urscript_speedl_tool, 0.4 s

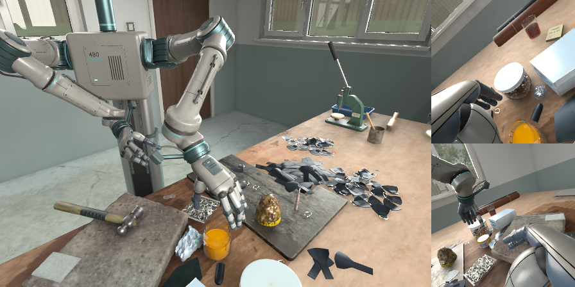R -211 384 718, 85 52 -13, -12 -7 -99, 93, tips 15 -10 122, 24 103 119, 6 105 123, -9 32 78, -19 32 71. L -4 398 446, 1 100 -1, -78 1 62, 93, tips 15 10 122, 21 -103 119, 4 -105 123, -13 -106 119, -28 -102 98. Camera 527, 0 44 90, 100 1 0

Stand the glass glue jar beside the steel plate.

speedl(in_tool([-0.073, -0.008, 0.108, -0.13, 0.24, 0.19]), a=5) # right
rq_move(0) # right
set_thumb([0.000, 0.000, 0.000]) # right
set_index([0.000, 0.000, 0.000]) # right
set_middle([0.000, 0.000, 0.000]) # right
set_ring([0.000, 0.000, 0.000]) # right
set_little([0.000, 0.000, 0.000]) # right
speedl(in_tool([0.001, 0.001, 0.021, 0.00, 0.00, 0.00]), a=5) # left
rq_move(0) # left
set_thumb([0.000, 0.000, 0.000]) # left
set_index([0.000, 0.000, 0.000]) # left
set_middle([0.000, 0.000, 0.000]) # left
set_ring([0.000, 0.000, 0.000]) # left
set_little([0.000, 0.000, 0.000]) # left
